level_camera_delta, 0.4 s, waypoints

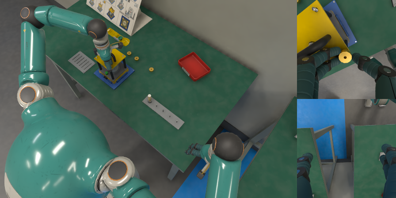R 184 765 138, 0 100 1, -76 -1 65, 126, tips 0 -75 146, 12 74 147, -12 74 147. L -203 815 592, 0 100 0, 27 0 -96, 20, tips 0 19 144, 12 -18 145, -12 -18 146. Base. Camera 968, -2 89 46, 100 2 0

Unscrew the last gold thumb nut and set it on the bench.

R500500500i500500500 L500500500500487500481t500474488i500520492m500522491 B500500500
